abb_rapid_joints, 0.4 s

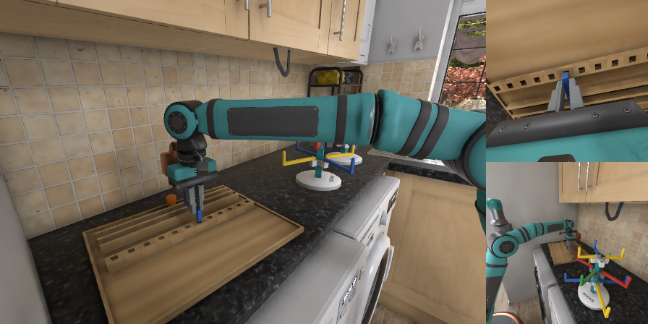R joints -44 23 69 0 88 31, 655 571 69, 0 0 -100, -23 97 0, 11. Base. Camera 132 698 363, 85 -43 -31, -46 -89 -2
MoveAbsJ [-43.8,22.5,69.0,0.1,88.1,30.8], vmax, fine, tool0;
g_MoveTo 10.7;
Set_base [0.0,0.0,0.0];

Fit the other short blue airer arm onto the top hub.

MoveAbsJ [-40.2,18.0,68.3,-0.3,92.9,42.0], vmax, fine, tool0;
g_MoveTo 0.0;
Set_base [0.0,0.1,0.0];
